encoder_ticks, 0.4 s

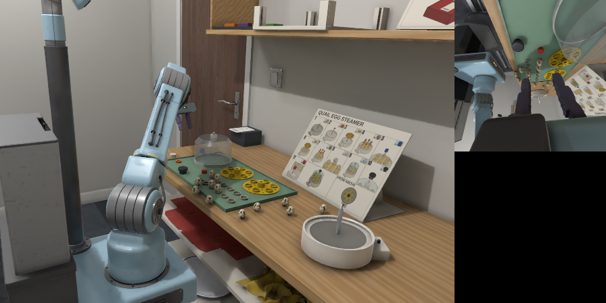R joints -45 45 30 59 -81 130 -78, 406 448 177, 8 -44 -90, 99 17 0, 33. Torso joints 439. Base. Camera -207 -810 514, 53 80 -30, 84 -54 4
1541,2556,2384,2721,1128,3530,1165,33,439,0,0,2048

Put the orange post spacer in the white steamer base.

1392,2686,2231,2437,1005,3706,856,33,439,0,0,2048
